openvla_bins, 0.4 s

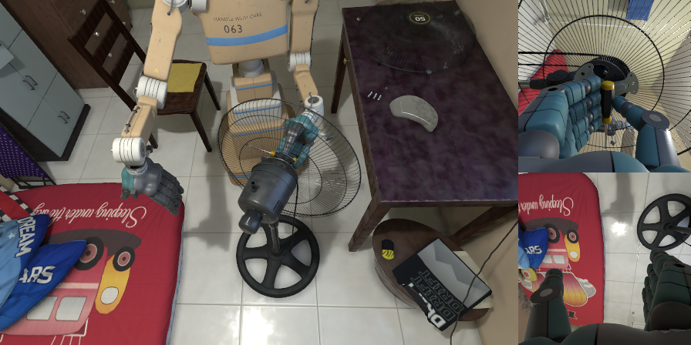R -385 86 1049, -7 56 82, 99 10 2, 156, tips 0 -96 181, 43 93 184, 14 93 184, -14 93 184, -43 93 184. L 94 -60 1024, -46 73 -50, 0 -56 -83, 20, tips 0 28 180, 43 -18 183, 14 -18 183, -14 -18 183, -43 -18 183. Camera 1695, -9 -51 -86

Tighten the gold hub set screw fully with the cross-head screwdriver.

128 128 128 128 128 128 255 128 128 128 128 128 128 128 128 128 128 128 128 128 128 128 128 130 128 105 118 134 9 128 129 128 128 127 128 128 127 128 128 127 128 128 127 128
